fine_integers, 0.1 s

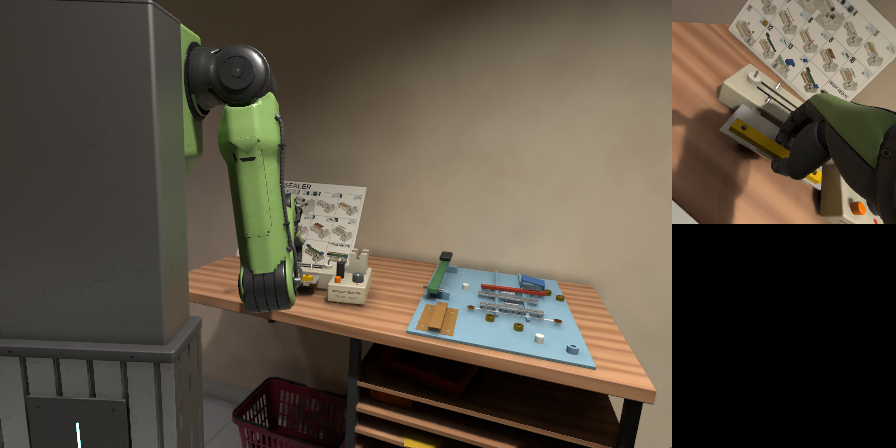R 412 -200 883, 3 0 -100, 99 -15 3, 20, tips 15 29 124, 23 65 125, 6 64 124, -10 40 62. Base. Camera -654 -334 1235, 98 0 -20, 1 -100 4
41157,-20021,88298,23691,20329,267,2046,1529,2891,12418,2343,6460,12499,608,6414,12444,-988,4012,6170,0,0,0

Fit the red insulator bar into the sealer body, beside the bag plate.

41156,-20029,88300,23689,20354,283,2221,1538,2880,12423,2341,6457,12498,608,6570,12543,-988,4011,6545,0,0,0
